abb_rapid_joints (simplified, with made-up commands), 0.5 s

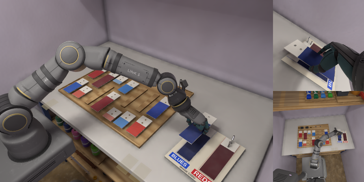R joints 14 55 -47 72 20 32 52, 487 -442 82, 25 -3 -97, -10 -100 1, 33, tips 13 8 105, 12 69 105, 5 37 53. Torso joints 514. Base. Camera -22 -612 651, 58 53 -62, 65 -76 -4
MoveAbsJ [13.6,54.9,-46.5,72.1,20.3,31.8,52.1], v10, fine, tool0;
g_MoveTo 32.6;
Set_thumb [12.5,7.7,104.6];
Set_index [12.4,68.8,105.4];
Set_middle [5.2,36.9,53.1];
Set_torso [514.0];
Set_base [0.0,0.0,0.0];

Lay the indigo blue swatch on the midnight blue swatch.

MoveAbsJ [16.0,57.1,-45.6,70.1,20.9,30.6,51.8], v40, fine, tool0;
g_MoveTo 17.4;
Set_thumb [13.3,23.7,102.9];
Set_index [13.9,53.2,103.3];
Set_middle [5.2,36.9,53.8];
Set_base [0.0,0.1,0.0];
